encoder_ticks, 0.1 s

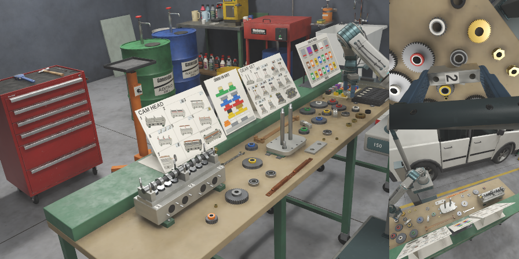R joints 99 52 -50 92 46 58 -124, -307 -425 131, 0 -1 -100, 63 78 -1, 75. Torso joints 569. Base. Camera 1781 505 906, -63 -67 -40, -70 71 -9
3171,2637,1477,3094,2568,2711,635,75,569,0,0,2048

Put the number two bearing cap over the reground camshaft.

3056,2597,1420,3152,2565,2730,804,65,568,0,0,2048
